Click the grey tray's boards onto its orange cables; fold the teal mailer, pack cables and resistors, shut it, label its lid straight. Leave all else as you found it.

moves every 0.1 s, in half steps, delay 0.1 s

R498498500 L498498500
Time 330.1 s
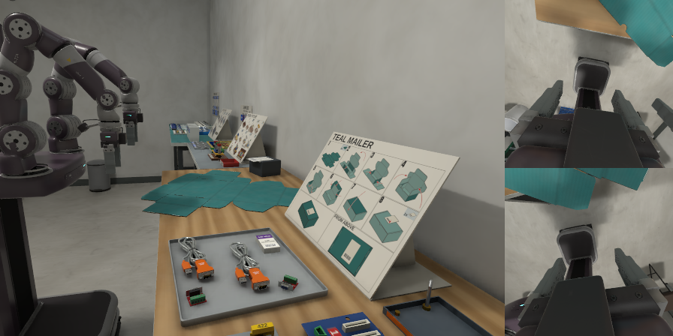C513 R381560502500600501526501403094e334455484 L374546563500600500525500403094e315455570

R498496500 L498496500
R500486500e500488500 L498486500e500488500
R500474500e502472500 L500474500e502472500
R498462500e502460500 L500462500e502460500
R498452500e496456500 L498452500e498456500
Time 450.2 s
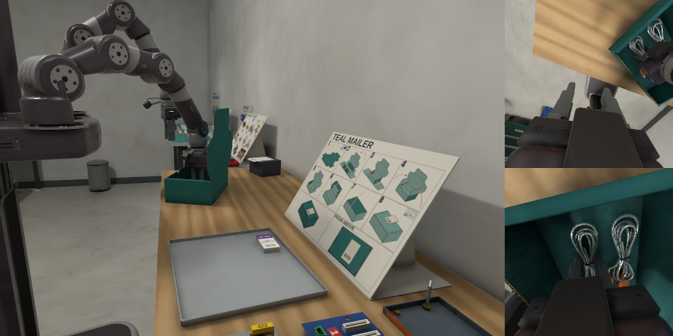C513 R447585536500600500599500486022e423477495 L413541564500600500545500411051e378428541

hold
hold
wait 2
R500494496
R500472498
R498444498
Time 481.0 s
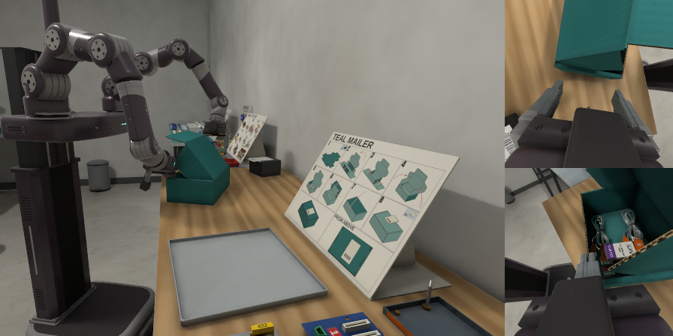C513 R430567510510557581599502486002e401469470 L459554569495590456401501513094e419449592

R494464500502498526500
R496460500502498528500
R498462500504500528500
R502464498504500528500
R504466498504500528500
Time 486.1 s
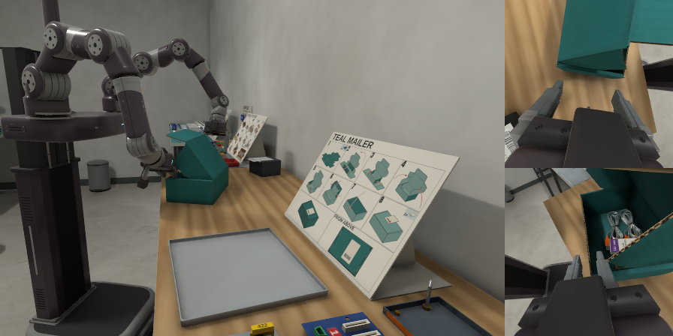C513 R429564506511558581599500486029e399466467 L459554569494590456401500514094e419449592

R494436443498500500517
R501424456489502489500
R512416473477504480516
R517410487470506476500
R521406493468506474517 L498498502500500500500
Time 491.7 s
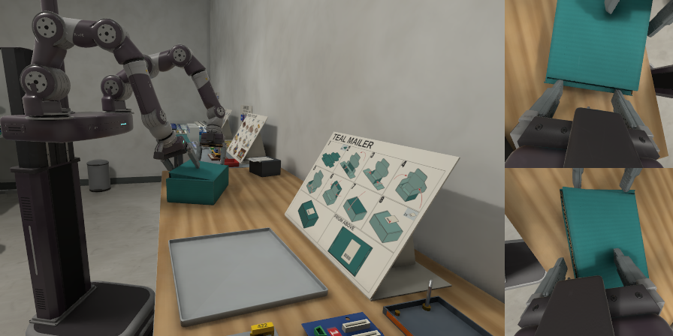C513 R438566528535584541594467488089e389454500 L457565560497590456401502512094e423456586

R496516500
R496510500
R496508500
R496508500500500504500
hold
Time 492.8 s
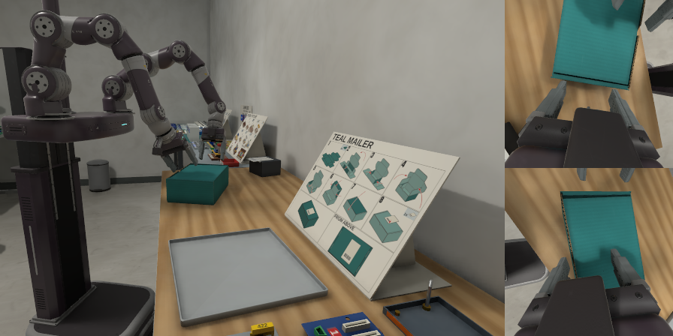C513 R438561526537585539593465488079e385449499 L459560563500591458401505509082e420450588

R516470447479512482489 L526482524521472455483
R516474451479512482500 L526486526521474459500
R515476457481510485500 L520490528519478465500
R513478463483510487500 L520490528516480469500
R510480467485510487500 L518490523516482471500
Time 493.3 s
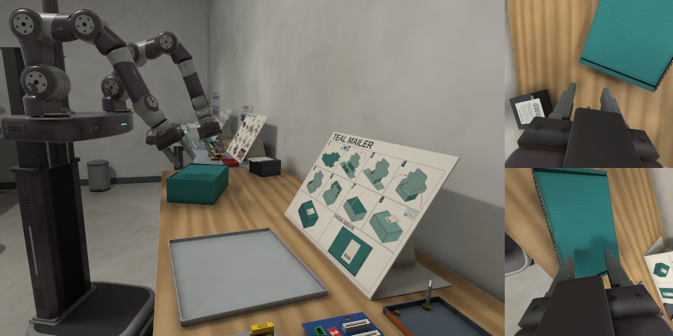C513 R441554514551583520586450486057e372448498 L464556570539589477408538492049e408444585

R506486478489506491500 L509494515511488481500
L502496506e474516496
Le508494499
R502498500 L504500500500500498500e518488497
Le520488497
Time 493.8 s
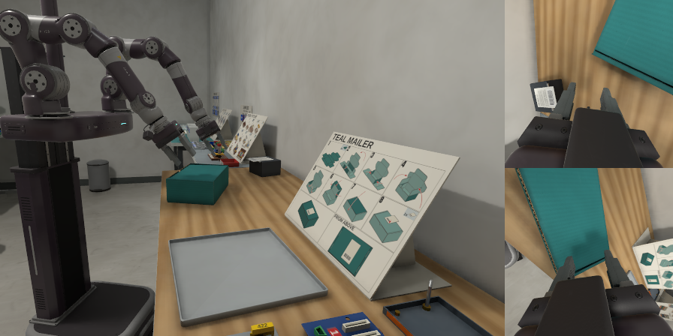C513 R443551510557581511582445487057e365451497 L466554573552585487415550487049e397449584

Le522486498
L498496502e526484498
Le530484496
Le530486496
L500500500500498500500
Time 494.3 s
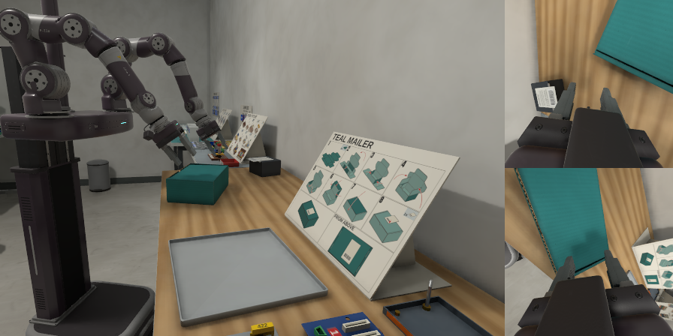C513 R443551510557581511582444487057e365451497 L467554573552584487415551487049e404445583

L498498500
hold
hold
hold
hold
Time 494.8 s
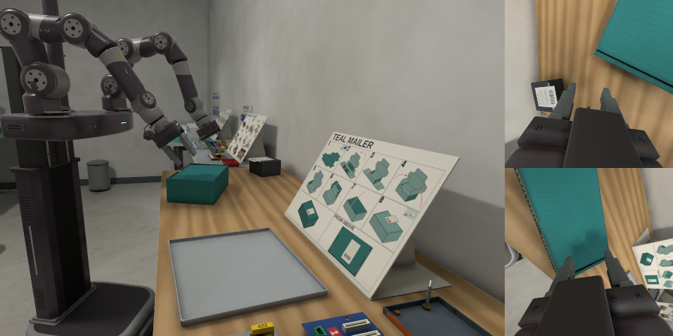C513 R443551510557581511582444487057e365451497 L467554573552584487415551486049e406444583

hold
hold
R498498500500500498488 L498498500502500498483
R503492490494504494500e494506502 L511498511507492486500e497512492
R508484474487508487500 L524498526514482471500
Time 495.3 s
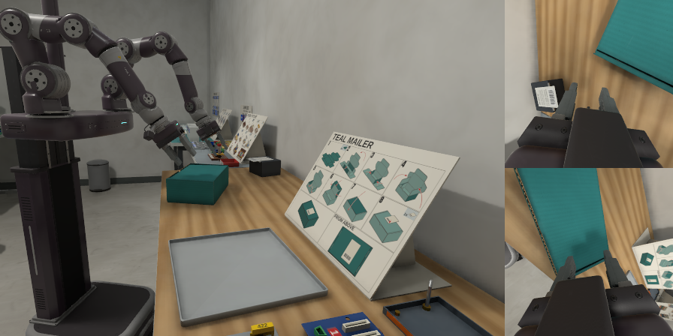C513 R443551510557581512582444487045e365451497 L467555573552584488415551487032e406445583

R508480467481510485494 L531502538521474461500
R509482461478512492500 L541506549525470454500
R509490453479512507500 L548516556528466448500
R513494459494502524500 L558524562528464446500
R510498467506496530500 L556528560526468450500
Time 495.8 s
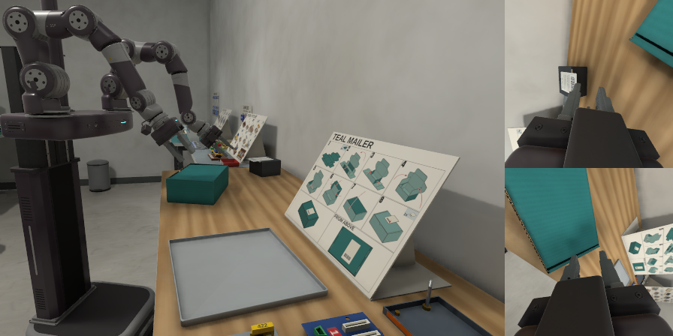C513 R446547502561579497579439489039e371444498 L477557582578561514442579481032e410457577

R504498476507498521500 L531518536516480469500
R499498490501500508497 L505504512507492486500
R496496494500500506496 L502498506503496490500
R501500484499502518500 L517508521507490482500
R508506471498502530500e549496487 L530518530512484479500
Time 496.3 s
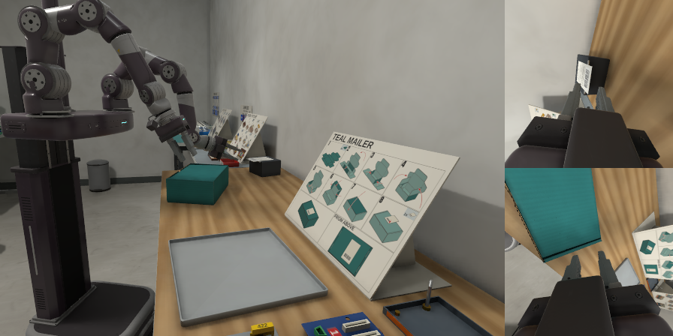C513 R447547497547588501588453488035e379439495 L486561590587537533466593484032e416474575

R512512467497502538500 L523516520509490485500
R507504454491504541496 L506502506
R505496462495504540500
R502504474499502536500
R506504478500500530500
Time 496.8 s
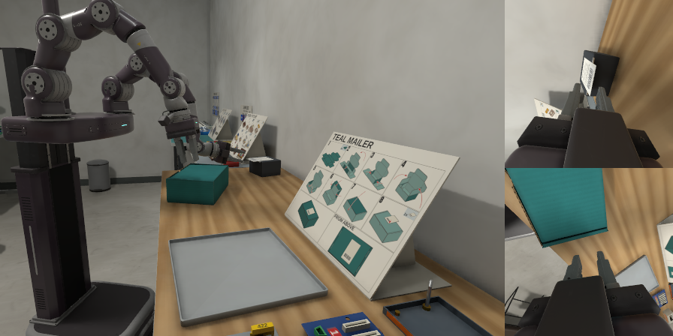C513 R450549489518598499598482488031e391442491 L490563594588526541477597487032e418484575

R505504484500500524500
R503500492
R498498498
R496498500500500500500
hold
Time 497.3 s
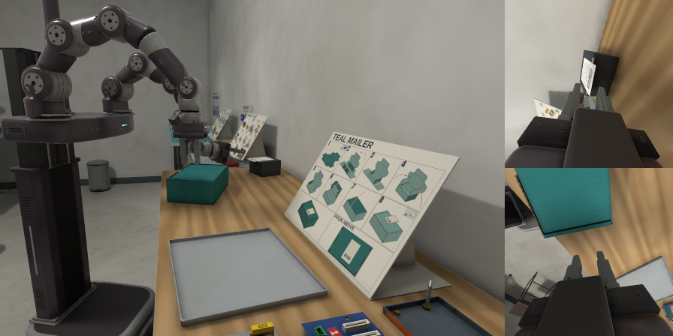C513 R451550486500600500599500487031e398447489 L490563594588526541477597487032e418484575

hold
hold
hold
R500498502
hold
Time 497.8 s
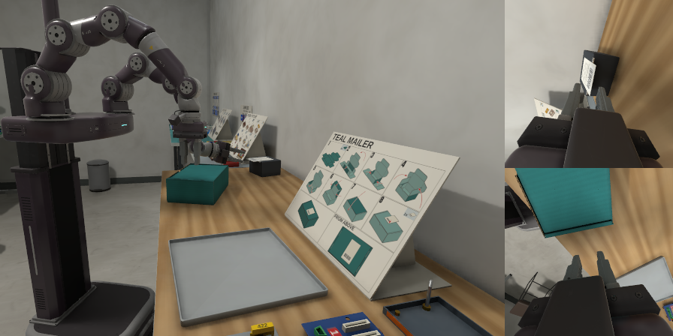C513 R451550486500600500599500488031e398447489 L490563594588526541477597487032e418484575

hold
L500500502
L512506507
L527510514
L537510519
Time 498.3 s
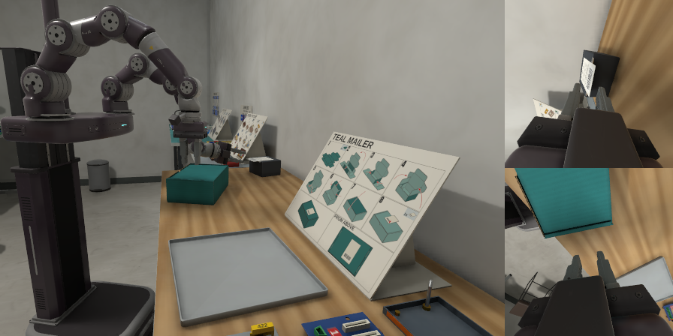C513 R451550486500600500599500488031e398447489 L492564595588526541478597487032e418485575

L539510521
R498498500 L535506519
L525502512500500500468
L512498507
L502496502
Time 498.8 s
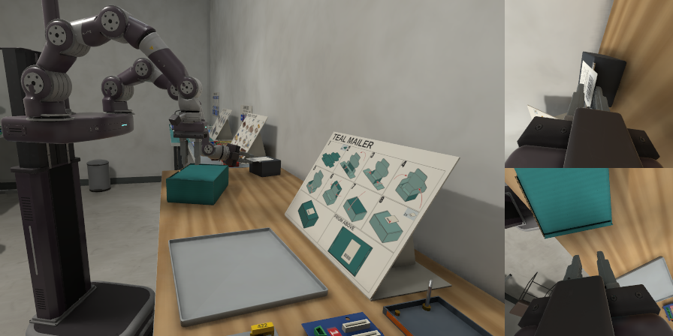C513 R451550486500600500599500488031e398447489 L501567600587526541478597487005e421490579

hold
hold
hold
hold
L494492498
L490484495
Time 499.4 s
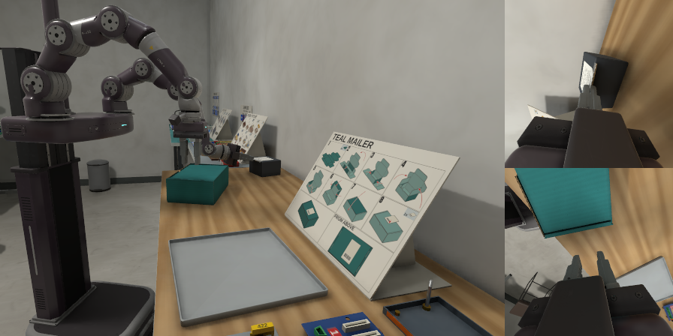C513 R451550486500600500599500488031e398447489 L502566600588525541478597487000e421490579

L483472491
L479464488500500500500
L471458484
L464452477
L456446473498500506500
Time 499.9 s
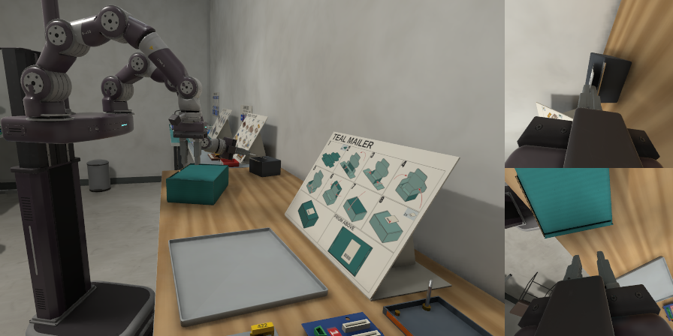C513 R451550486500600500599500488031e398447489 L496558597587526541477597487000e419482577

L452440472493500512500
L450438470491500513500
L450442468491500513500
L451460454495508510500
L452482438498518506500
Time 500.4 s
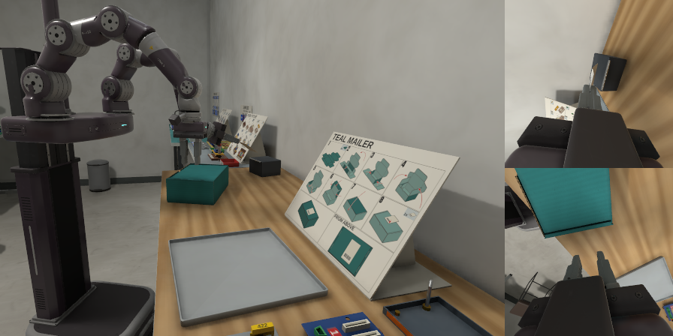C513 R451549486500600500599500488031e398447489 L483543588585537538468593481000e410460573

L445490422500528504500
L436490409500534504500
L431488403498536504500
L431490403498536504500
L431490405500536506500
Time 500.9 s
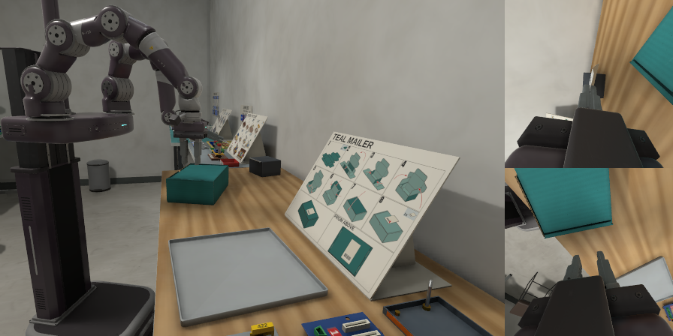C513 R451550486500600500599500488031e398447489 L466541566590541514460591491000e400452566

L431490403500536506500
L431492397498536504500
L436494393498536504500
L449500396500528506500
L467508401499518508500
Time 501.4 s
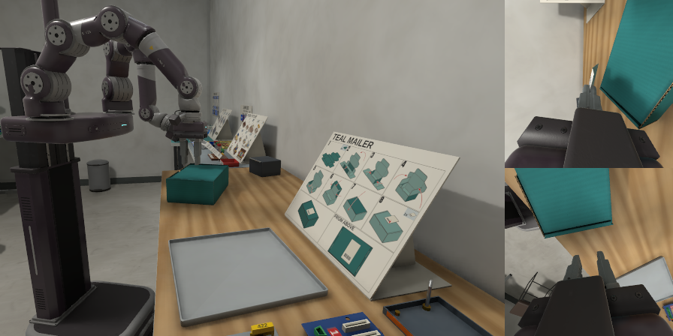C513 R451550486500600500599500488031e398448489 L448539540588545486455589504000e388447558

L484514411499510510500
L495514427499506508500
L499508458500502504500
hold
hold
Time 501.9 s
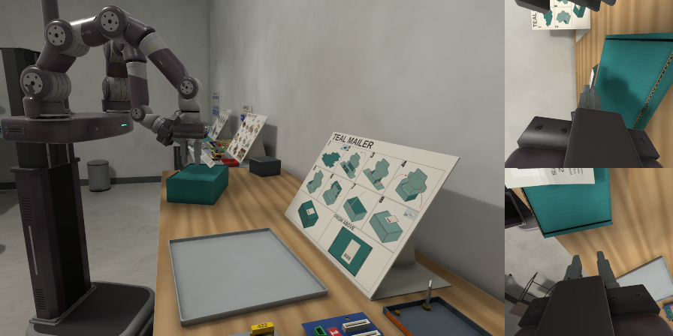C513 R451550486500600500599500488031e398448489 L446542522585550481450587506000e384448548

hold
hold
L496510500
L494522500500498500500
L494526500
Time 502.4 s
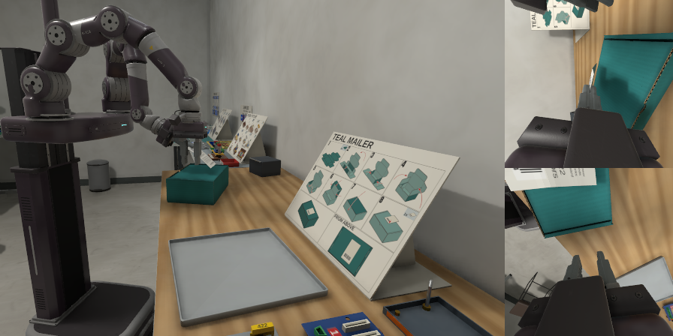C513 R451550486500600500599500488031e398448489 L445544522584550481450587506000e384448548

R500498506 L494526500
R502502526 L490526501
R508506553 L490526503
R513508573 L488526503
R514510585500498500500 L488524503
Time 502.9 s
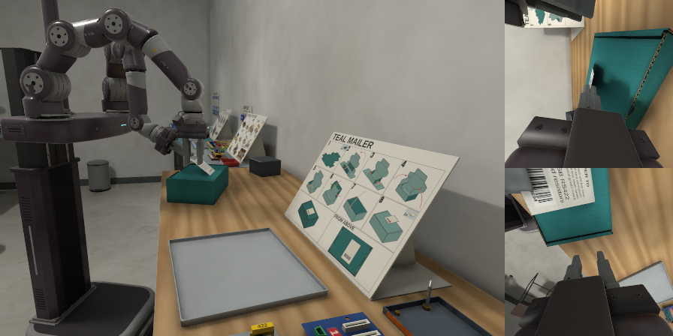C513 R453551493500600500599500487031e399448492 L444551522585550482450587506000e386455544

R514512587 L488524503
R514512585 L490524503
R511516575 L492522501
R508524563 L492516499
R504532550 L494508502
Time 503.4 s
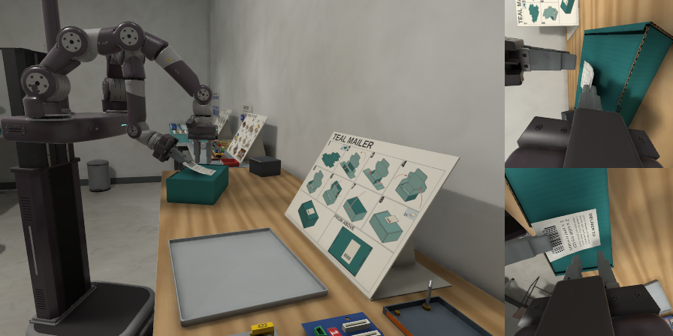C513 R457555514499600499599501488031e402454504 L441558522585550482450587506000e386461541

R501538542
R502534534
R500526522
R497518512
R498512504
